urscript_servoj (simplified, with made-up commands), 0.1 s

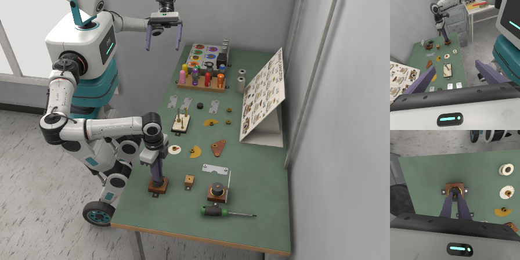R joints 81 78 -82 92 -92 89 -149, 428 -489 66, 0 0 -100, 29 96 0, 16. L joints 59 40 -24 118 -70 89 -26, 373 62 305, -1 -81 -59, -99 9 -11, 128. Torso joints 313. Base. Camera 631 -1267 1014, -6 74 -67, 100 9 1
right: servoj([1.4137, 1.3666, -1.4259, 1.6087, -1.6027, 1.5614, -2.6072])
right: rq_move(224)
left: servoj([1.0374, 0.7066, -0.4222, 2.0609, -1.2284, 1.5472, -0.4536])
left: rq_move(0)
set_torso([0.313])
set_base([0.000, 0.000, 0.0000])

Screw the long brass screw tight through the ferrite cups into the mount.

right: servoj([1.4054, 1.3589, -1.4147, 1.6007, -1.6049, 1.5732, -2.9047])
right: rq_move(255)
set_base([0.000, 0.000, 0.0001])
